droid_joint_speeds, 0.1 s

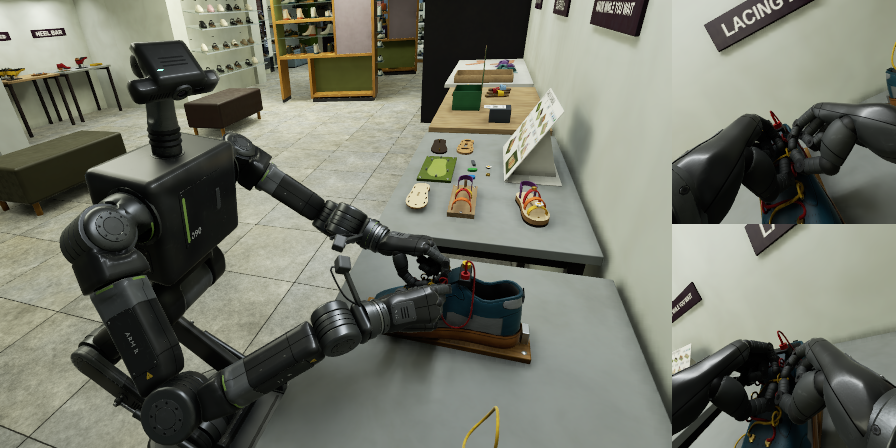R joints 41 21 -27 97 56 -33 41, 615 -26 122, 22 91 -36, 94 -10 34, 0, tips 17 39 106, 19 54 108, 7 45 63, -10 43 56, -22 42 51. L joints 56 14 -52 104 -6 -69 63, 619 -17 120, 57 -25 -78, -81 -3 -59, 5, tips 17 -33 106, 18 -62 108, 6 -44 74, -10 -40 64, -22 -39 59. Torso joints 203. Base. Camera 668 -660 607, -31 82 -47, 94 32 -6

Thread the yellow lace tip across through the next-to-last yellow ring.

[-0.01, 0.14, 0.03, 0.02, 0.20, 0.03, -0.09, 1.00, 0.000, 0.010, 0.001, 0.001, -0.010, -0.009, 0.000, 0.000, 0.000, 0.000, 0.000, 0.000, 0.000, 0.000, 0.000, 0.04, 0.03, 0.05, 0.23, 0.09, -0.22, -0.07, 0.94, 0.000, 0.000, 0.000, 0.000, 0.000, 0.000, 0.000, 0.000, 0.000, 0.000, 0.000, 0.000, 0.000, 0.000, 0.000, 0.000, 0.000, 0.000, 0.00]
